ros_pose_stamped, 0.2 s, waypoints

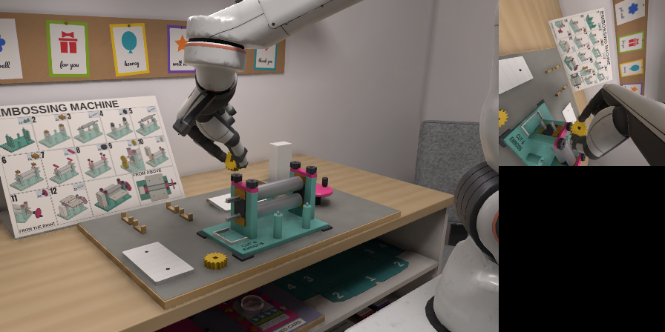R 522 128 197, 6 -63 -77, 100 10 0, 19, tips 22 38 177, 21 92 178, 10 64 89, -14 61 79, -31 60 72. Base. Camera -160 634 415, 75 -61 -27, -63 -78 2
pose: {position: {x: 0.5218, y: 0.1281, z: 0.1971}, orientation: {x: 0.632, y: 0.698, z: -0.227, w: 0.249}}
gripper: {position: 0.0190}
thumb: {thumb_x: 0.0216, thumb_y: 0.0380, thumb_z: 0.1765}
index: {index_x: 0.0214, index_y: 0.0923, index_z: 0.1780}
middle: {middle_x: 0.0096, middle_y: 0.0642, middle_z: 0.0888}
ring: {ring_x: -0.0141, ring_y: 0.0605, ring_z: 0.0793}
little: {little_x: -0.0313, little_y: 0.0597, little_z: 0.0722}
base: {forward: 0.0000, left: 0.0000, turn_left: 0.000}

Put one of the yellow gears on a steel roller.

pose: {position: {x: 0.5190, y: 0.1673, z: 0.1635}, orientation: {x: 0.627, y: 0.669, z: -0.275, w: 0.289}}
gripper: {position: 0.0040}
thumb: {thumb_x: 0.0236, thumb_y: 0.0510, thumb_z: 0.1735}
index: {index_x: 0.0232, index_y: 0.0790, index_z: 0.1741}
middle: {middle_x: 0.0096, middle_y: 0.0644, middle_z: 0.0889}
ring: {ring_x: -0.0147, ring_y: 0.0603, ring_z: 0.0792}
little: {little_x: -0.0308, little_y: 0.0596, little_z: 0.0724}
base: {forward: 0.0000, left: -0.0002, turn_left: 0.000}
